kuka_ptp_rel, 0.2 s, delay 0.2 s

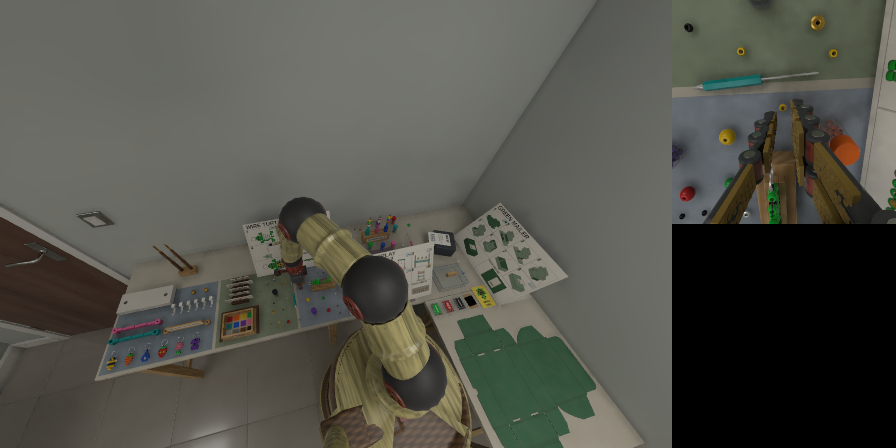R joints -20 40 46 78 0 16 117, 528 187 38, 0 0 -100, 99 -12 0, 16. Torso joints 426. Base. Camera 51 170 1110, 58 -21 -79, -33 -94 0

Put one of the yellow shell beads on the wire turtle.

PTP_REL {A1 -0.01, A2 0.55, A3 0.09, A4 -0.38, A5 0.00, A6 -0.27, A7 0.00}
